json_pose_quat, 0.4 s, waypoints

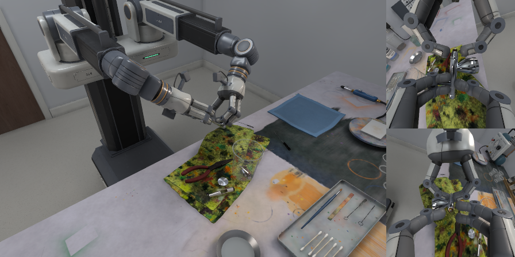R 703 2 128, 23 71 -67, 91 7 40, 15, tips 0 -17 129, 12 16 131, -12 15 130. L 718 34 101, 32 -73 -60, -91 -6 -42, 5, tips 0 14 130, 12 -7 131, -12 -7 131. Camera 1149 -351 543, -65 44 -62, 59 81 -3
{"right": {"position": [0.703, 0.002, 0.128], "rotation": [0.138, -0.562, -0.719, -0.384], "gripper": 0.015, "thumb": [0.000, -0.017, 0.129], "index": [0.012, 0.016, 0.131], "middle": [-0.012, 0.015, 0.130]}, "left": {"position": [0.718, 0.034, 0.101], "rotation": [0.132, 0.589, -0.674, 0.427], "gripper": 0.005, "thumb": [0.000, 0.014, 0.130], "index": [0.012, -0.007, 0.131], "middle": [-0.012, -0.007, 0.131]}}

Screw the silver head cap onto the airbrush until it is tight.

{"right": {"rotation": [0.138, -0.563, -0.719, -0.384], "gripper": 0.002, "thumb": [0.000, -0.010, 0.129], "index": [0.012, 0.010, 0.130], "middle": [-0.012, 0.007, 0.130]}, "left": {"position": [0.718, 0.034, 0.102], "gripper": 0.000, "thumb": [0.000, -0.004, 0.118], "index": [0.012, 0.009, 0.119], "middle": [-0.012, 0.011, 0.118]}}
